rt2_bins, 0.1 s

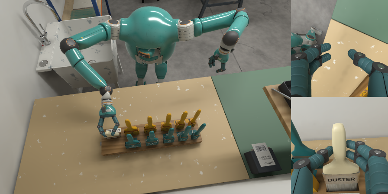R 733 -163 174, 95 19 -26, 20 -98 1, 20, tips 0 -19 145, 12 19 146, -12 18 146. L 278 425 178, -1 0 -100, 85 52 -1, 33, tips 0 26 145, 12 -25 147, -12 -25 147. Base. Camera 951 87 1010, -47 -8 -88, -8 100 -5

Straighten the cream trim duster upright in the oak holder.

0 124 127 128 129 120 128 244 128 128 128 128 128 128 128 128 128 128 128 128 128 128 128 188 128 128 128 128 128 128 128 128 128 128 128 128
